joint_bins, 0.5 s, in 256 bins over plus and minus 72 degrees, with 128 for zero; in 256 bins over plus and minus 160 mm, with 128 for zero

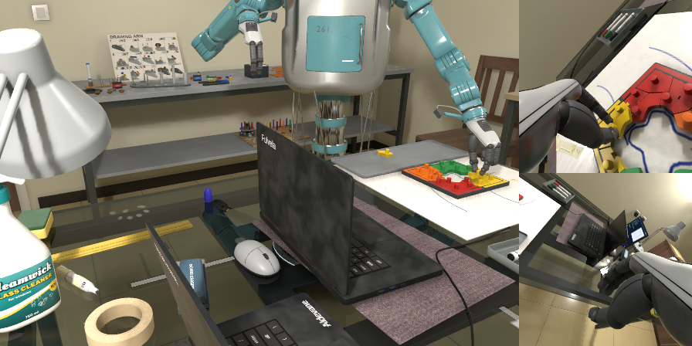R joints 36 46 -24 131 46 -94 33, 439 -230 290, 0 0 -100, 97 26 0, 31, tips 15 24 124, 24 70 125, 6 70 125. L joints 23 33 -19 77 9 -59 49, 530 417 40, 1 1 -100, -85 -52 -1, 2, tips 15 -34 124, 16 -58 126, 6 -44 71. Torso joints 363. Base. Camera 1711 6 469, -91 -16 -37, -17 99 -1

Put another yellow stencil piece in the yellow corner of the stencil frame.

128 128 128 128 128 128 128 85 128 128 128 128 128 128 128 128 128 127 127 128 125 127 133 129 0 128 128 128 128 128 128 128 128 128 128 128 128 128
